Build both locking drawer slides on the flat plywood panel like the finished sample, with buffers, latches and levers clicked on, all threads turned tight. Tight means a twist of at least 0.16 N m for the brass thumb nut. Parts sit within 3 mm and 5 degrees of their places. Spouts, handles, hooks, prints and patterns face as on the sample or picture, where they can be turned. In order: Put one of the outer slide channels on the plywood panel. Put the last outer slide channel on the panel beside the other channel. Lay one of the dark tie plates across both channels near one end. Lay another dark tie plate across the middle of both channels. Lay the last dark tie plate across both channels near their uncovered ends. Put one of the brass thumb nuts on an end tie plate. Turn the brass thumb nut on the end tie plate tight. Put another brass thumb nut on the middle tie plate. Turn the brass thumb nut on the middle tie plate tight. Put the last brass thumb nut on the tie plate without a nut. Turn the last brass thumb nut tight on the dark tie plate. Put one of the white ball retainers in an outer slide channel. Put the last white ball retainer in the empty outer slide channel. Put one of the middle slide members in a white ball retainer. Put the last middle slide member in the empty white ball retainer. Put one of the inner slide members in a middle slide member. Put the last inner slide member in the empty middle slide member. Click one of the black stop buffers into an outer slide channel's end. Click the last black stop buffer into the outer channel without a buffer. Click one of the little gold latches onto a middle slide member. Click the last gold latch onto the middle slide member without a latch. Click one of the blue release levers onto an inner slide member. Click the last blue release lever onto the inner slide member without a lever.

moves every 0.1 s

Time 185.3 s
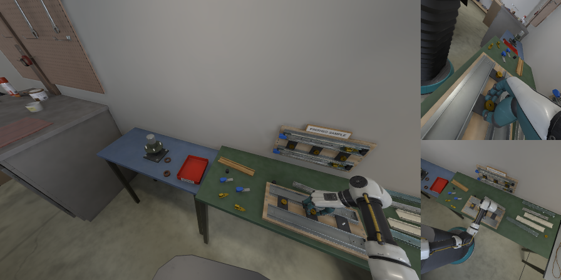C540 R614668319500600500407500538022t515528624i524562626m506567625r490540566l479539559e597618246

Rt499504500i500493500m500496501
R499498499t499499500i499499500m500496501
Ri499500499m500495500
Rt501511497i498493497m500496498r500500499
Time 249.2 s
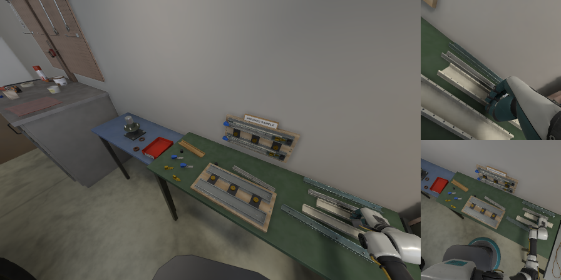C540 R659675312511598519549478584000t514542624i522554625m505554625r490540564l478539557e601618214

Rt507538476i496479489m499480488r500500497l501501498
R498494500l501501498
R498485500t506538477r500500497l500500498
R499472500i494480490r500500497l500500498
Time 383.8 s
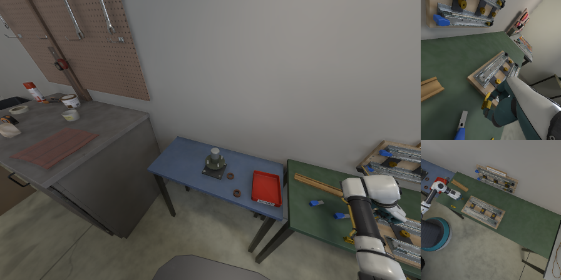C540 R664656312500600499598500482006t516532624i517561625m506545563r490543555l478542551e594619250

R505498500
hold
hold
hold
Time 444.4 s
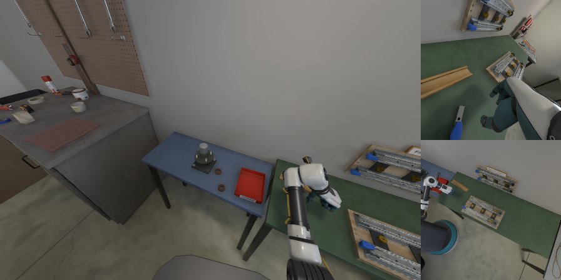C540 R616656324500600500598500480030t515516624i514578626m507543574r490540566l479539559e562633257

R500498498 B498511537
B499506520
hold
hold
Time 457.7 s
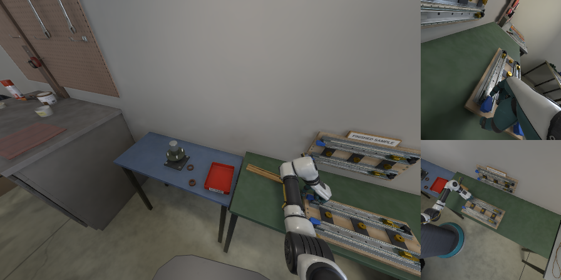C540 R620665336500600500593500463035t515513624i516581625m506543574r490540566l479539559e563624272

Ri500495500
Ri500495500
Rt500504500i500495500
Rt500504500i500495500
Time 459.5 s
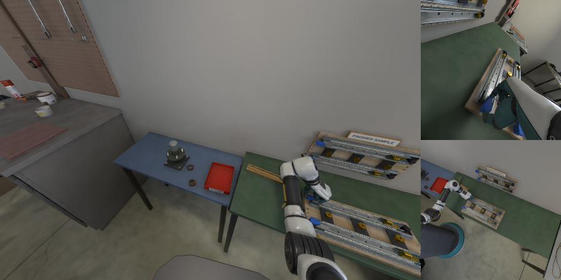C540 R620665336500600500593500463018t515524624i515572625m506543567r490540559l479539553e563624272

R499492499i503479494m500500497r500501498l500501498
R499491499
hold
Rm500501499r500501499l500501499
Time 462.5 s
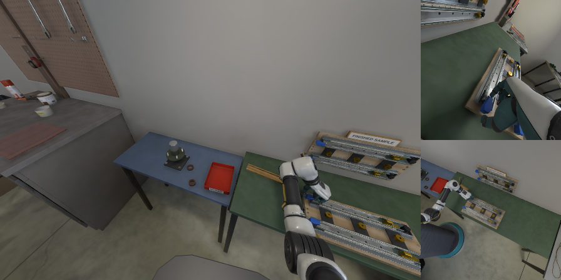C540 R620666336500600500593500463030t515516624i515578625m506543570r490540561l478540555e562624272

R498491499r500500502
R499484499m500501502r500500502l500500502
R499478499r500500502l500500502
R499477500m500500501r500500502
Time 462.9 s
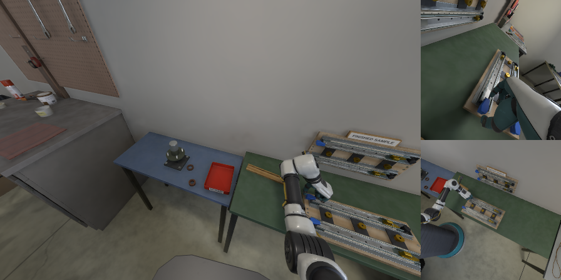C540 R620661336500600500593500463030t515516624i515578625m506544574r490540564l479539559e563623272

R499481500r500500502
R499488499
hold
hold
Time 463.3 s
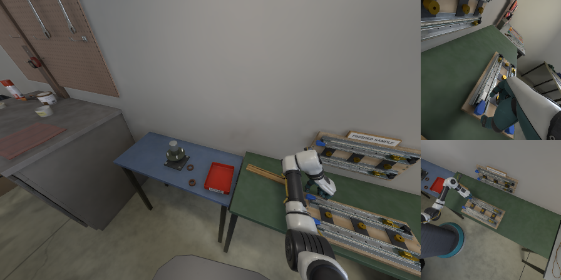C540 R620656336500600500593500463030t515516624i515578625m506543574r490540566l479539560e563623273

hold
R505497490t500488500i500512500
R512495478t500481500i500519500
R521493463
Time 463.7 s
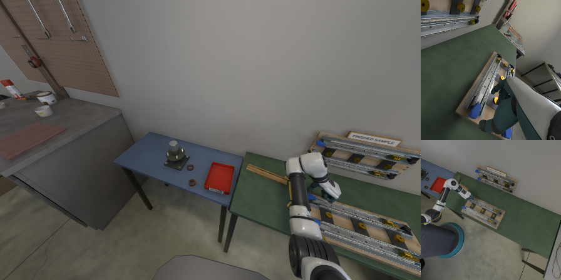C540 R623655331500600500593500463050t515503625i515592626m506543574r490540566l479539560e565624270

R527492452
R531491446
R532490444
R532489445
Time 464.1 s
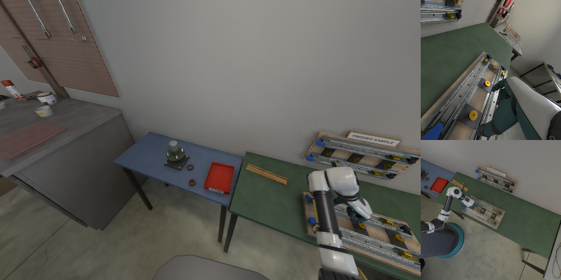C540 R636653310500600501593500463058t515497624i515597625m506543574r490540566l479539560e578629252

R531490446
R532490445
R531490447
R525491456
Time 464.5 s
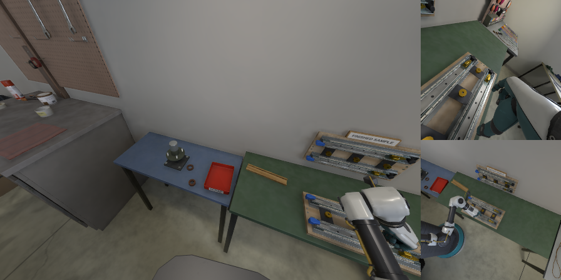C540 R647650292500600500593500463058t515497624i515597625m506543574r490540566l479539560e597622227

R517493468
R514494475
R514494477
R513494479
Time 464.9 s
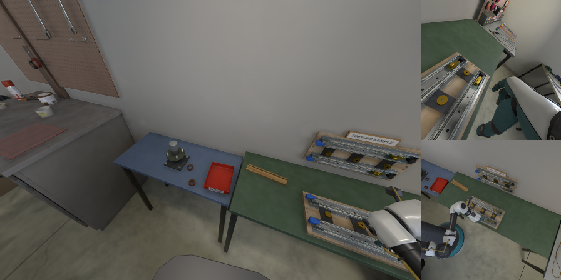C540 R654648280500600500593500464058t515497624i515597625m506543574r490540566l479539560e612603210

R508496484e537411485
Re524433498
R499498498
hold
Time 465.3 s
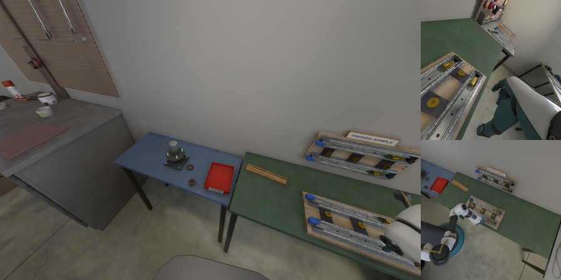C540 R656648277500600500593500463058t515497624i515597625m506543574r490540566l479539560e622578207

hold
hold
hold
hold
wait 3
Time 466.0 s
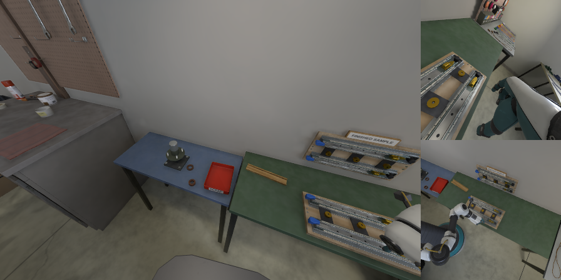C540 R656648277500600500593500463058t515497624i515597625m506543574r490540566l479539560e622578207

R499498501e497509498
Re497511498
hold
hold
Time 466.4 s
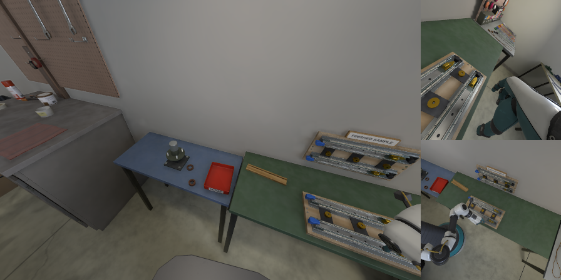C540 R656648277500600500593500463058t515497624i515597625m506543574r490540566l479539560e621581207

hold
R503500501t500511500i500489500
R507502502t500513500i500488500
R513505504t500512500i500489500
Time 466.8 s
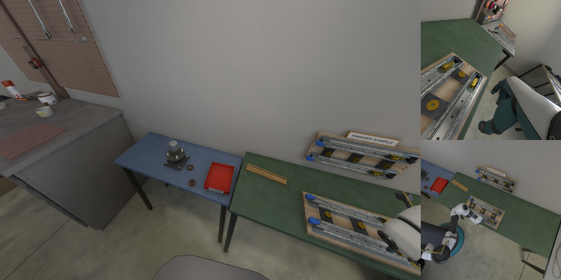C540 R657648277500600500593500463046t515505624i515588626m506543574r490540566l479539560e620587207

R517507505t500512500i500489500
R519509505t500511500i500488500
R520510505t500511500i500488500
R521509506t500509500
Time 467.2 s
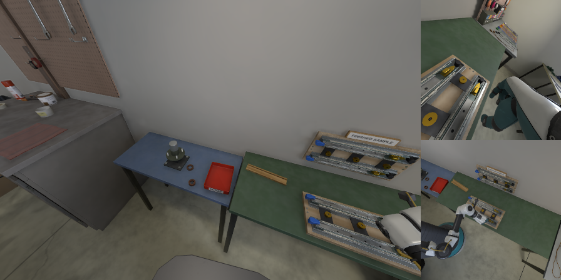C540 R665652279499600500593501463026t515518624i515575626m506543574r490540566l479539560e613601211

R521509505t500507500i500494500
R521509505t501500500i501495500l500500499
R520509505t501507499i501488498m500500498r500501498l500500498
R518507505500499499500t500502499i500496499m500501500r500501500l500500499
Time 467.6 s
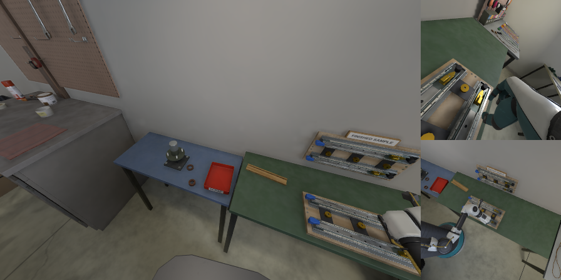C540 R674656281499600500593501463014t515525624i516564625m506543573r490540565l478539559e610608219

R515506504t501510498i501491498m500500498r500500499l500500499
R510504502t499499501i499505501m500500501r500500501l500500501
R506502502t500498501
Rr500500501
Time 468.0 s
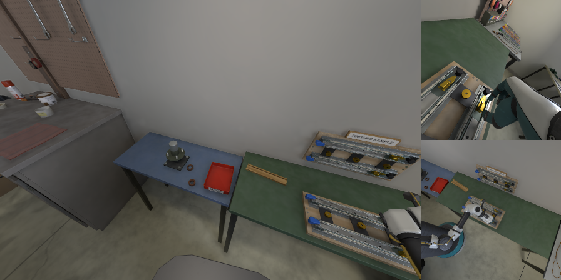C540 R679658282500600500593500464014t515526624i515567625m506544574r490541565l478539559e608611223

hold
Ri500501500
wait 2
R499501500500501500500
R499505500
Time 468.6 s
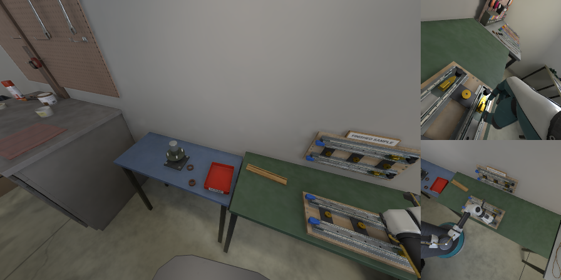C540 R679659282500600500593500464016t515525624i515568625m506544574r490540566l478539559e608611224

R498511500500501500500
R499514499
R499513499
R499511500
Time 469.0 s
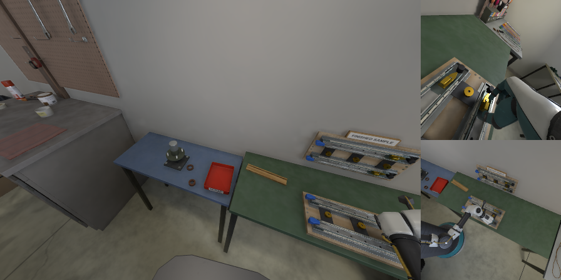C540 R679664282500600500593500463016t515525624i515568625m506544574r490540566l478539559e606614226

R499506500
R498504500
hold
hold
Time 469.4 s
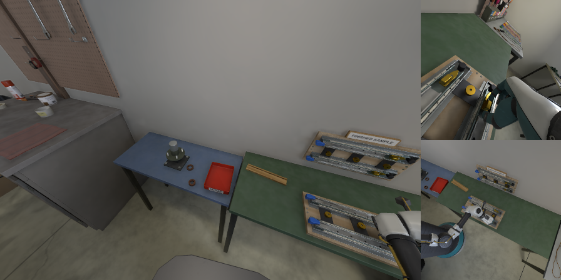C540 R679667282500600500593500463016t515525624i515568625m506544574r490540566l478539559e605615227

hold
Rt500505500i500495500
hold
Rt500505500i500495500
Rt500504500i500499500
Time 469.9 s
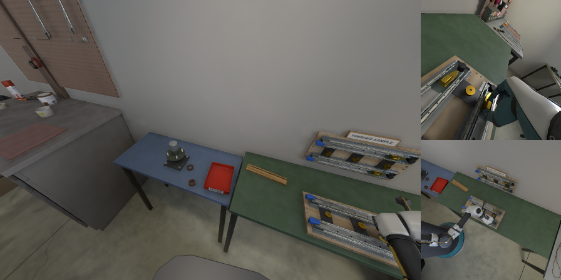C540 R679667282500600500593500463009t515530625i515565626m506544574r490540566l478539559e605615227

Rt500502500
Rt500504499i501494499l501500500
Rt500507497i501490497m500500498r500500498l501500498
Rt500506498i501491498m500500497r500500497
Rt500507498i501491498m500500497l500500497
Rt501508498i501492498m500500497r500500497
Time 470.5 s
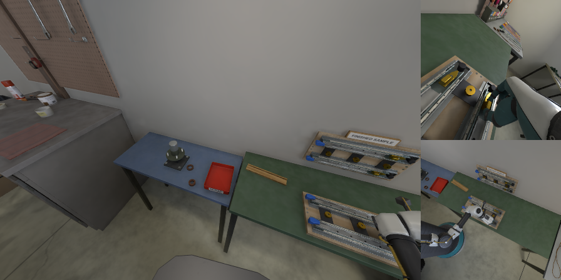C540 R679667282500600500593500463007t515531624i515562625m506544571r490540563l479539557e605615227

Rt501510498i501491498m500500497l500500498
Rt501511497i502490497m500500497r500501498l500501498
Rt501512497i502489497r500501498
Rt501514496i502487496m500500498l500501498
Rt501515496i502486496m500500498r500501498
Rt501516495i502485495
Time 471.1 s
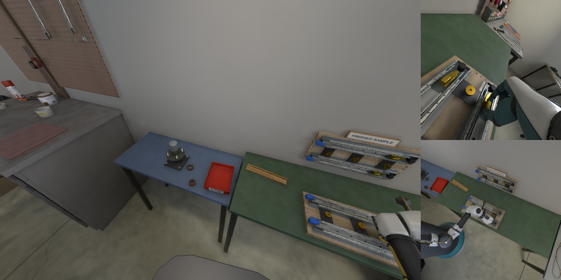C540 R679667282500600500593500463006t515532624i516562625m507544567r490541560l478541554e605615227

R498499500t501517495i502484495m500501498r499501498l500500499
Rt502518494i503482494m500501498l500501498
R497499500
Rt502519493i503480492m500500498r500501498
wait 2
R497498501
R496498501
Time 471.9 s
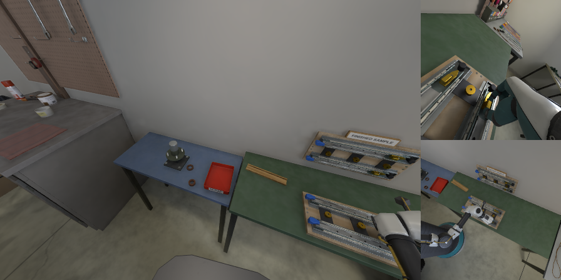C540 R678667282500600500593500463006t515533624i515562625m507545563r490543557l478542552e604615227

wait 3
Rt501514496i502485495l500500499
Rt500505499i501495499l500500499
Rt500499500i500501500l500500501
Rt500497500i500503500l500500501
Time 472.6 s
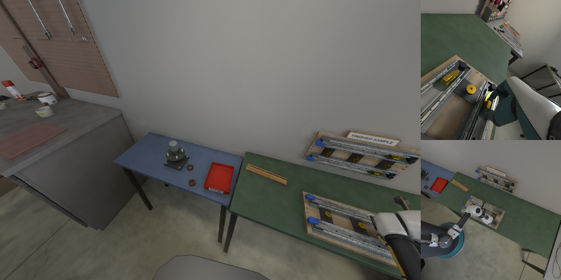C540 R678667283500600500593500463007t515532624i515563626m507545563r490543556l478542551e604615227

Ri500503500
hold
R499498500t500499500
R499494500
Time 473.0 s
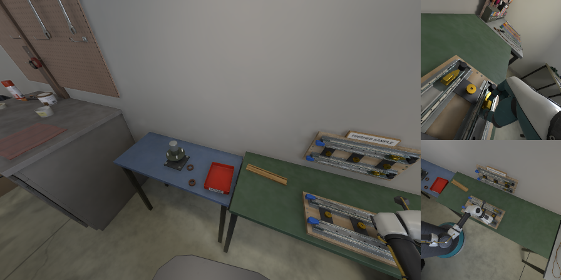C540 R678666283500600500593500463011t515529624i515566626m507545563r490543556l478542552e604615227

R499487500
R499478499
R499474499t500499500m500499505r500498503l501498503
R499476500m500500506r500499503l501499502
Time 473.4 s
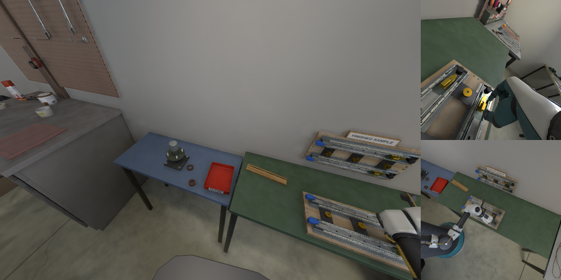C540 R678659282500600500593500463011t515529624i515566626m507544566r490542558l478541553e607612224

R499483500m500500504r500498506l501498505
R499491500t500499500m500500502r500500504l500500503
R499496500m500500502r500500504l500500503
Rr500500502l500500502
Rm500500502r500500502
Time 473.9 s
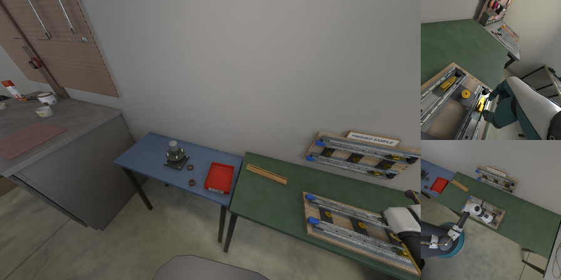C540 R678656283500600500593500463012t515528624i515566626m507544570r490541564l478540558e609610224

Rm499500502
R493498502t500488500i500512500m499500502r500500502l501500501
R484498505t500487500m500500502r500499501l501500501
R471498511m500500502r500499501
R458499516m500500502
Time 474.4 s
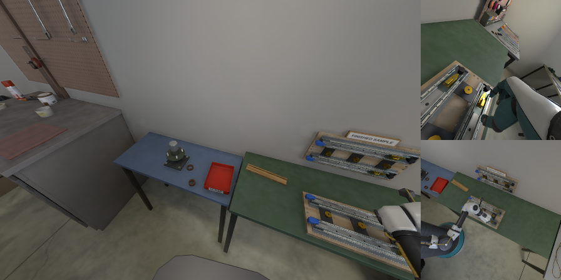C540 R672656285500600500593500463029t515517624i515577626m506544573r490541566l479539559e607612223

R448499521
R444499522i500501500
R444498522
R444499522
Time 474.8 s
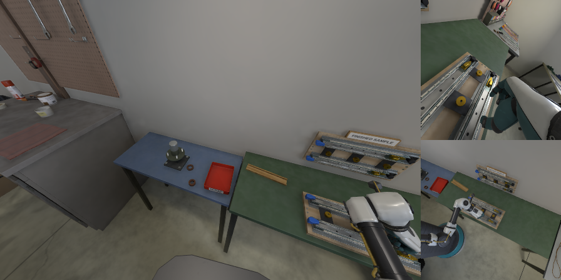C540 R655656291500600500593500463032t515515624i515579626m506544574r490540566l479539559e597623228

R444499523
R445499522
R444498522
R444498522
